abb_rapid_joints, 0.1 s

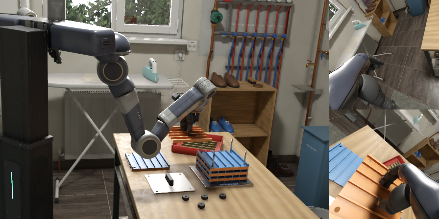R joints 48 29 -14 99 48 -112 -59, 425 -329 173, 0 0 -100, 67 74 0, 29, tips 15 24 124, 24 68 125, 6 68 125, -10 43 56, -22 42 51. L joints -94 -66 144 125 79 -113 18, 336 358 363, 0 0 -100, -100 0 0, 96, tips 15 12 123, 21 -106 124, 4 -106 125, -13 -107 122, -28 -104 102. Torso joints 658. Base. Camera -1060 -1127 746, 82 50 -28, 54 -84 6
T_ROB_R: MoveAbsJ [48.5,28.7,-14.1,98.7,48.3,-112.5,-58.8], vmax, fine, tool0;
T_ROB_R: g_MoveTo 29.0;
T_ROB_R: Set_thumb [14.7,23.9,124.2];
T_ROB_R: Set_index [23.9,67.8,125.2];
T_ROB_R: Set_middle [6.0,68.0,125.1];
T_ROB_R: Set_ring [-9.7,42.7,55.8];
T_ROB_R: Set_little [-21.8,41.7,50.5];
T_ROB_L: MoveAbsJ [-94.4,-66.1,143.7,124.7,79.0,-112.8,18.4], vmax, fine, tool0;
T_ROB_L: g_MoveTo 96.0;
T_ROB_L: Set_thumb [15.0,12.0,123.1];
T_ROB_L: Set_index [21.1,-105.7,124.2];
T_ROB_L: Set_middle [4.0,-106.2,125.3];
T_ROB_L: Set_ring [-12.5,-106.9,121.5];
T_ROB_L: Set_little [-28.1,-104.4,102.2];
Set_torso [658.1];
Set_base [0.0,0.0,0.0];

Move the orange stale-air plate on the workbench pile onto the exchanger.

T_ROB_R: MoveAbsJ [51.6,36.1,-12.3,87.0,48.7,-111.8,-65.9], vmax, fine, tool0;
T_ROB_R: g_MoveTo 14.3;
T_ROB_R: Set_thumb [16.9,41.5,119.6];
T_ROB_R: Set_index [22.8,58.6,122.8];
T_ROB_R: Set_middle [5.6,59.7,122.4];
T_ROB_R: Set_ring [-9.8,43.0,55.7];
T_ROB_R: Set_little [-21.1,40.9,51.2];
Set_base [-0.1,-0.3,0.0];
